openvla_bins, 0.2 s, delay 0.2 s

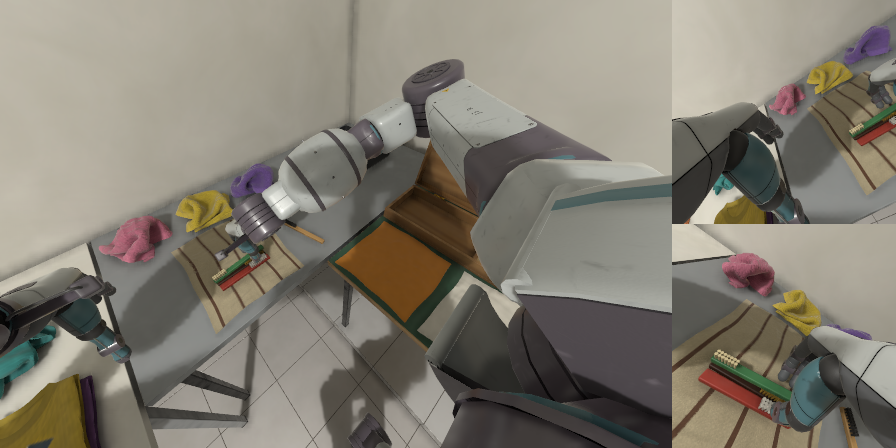R -259 85 681, -1 67 74, -70 -53 47, 34, tips 22 30 153, 30 85 154, 5 85 154. L -394 167 390, 0 66 75, 70 53 -47, 119, tips 22 14 152, 30 -130 154, 6 -130 154. Base. Head -45 48. Camera 1408, 0 -67 -74

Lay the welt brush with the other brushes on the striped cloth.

128 118 117 128 131 131 73 128 128 128 128 128 128 128 128 128 128 128 128 128 128 128 255 128 128 128 128 128 128 128 128 128 128 128 128 128 128
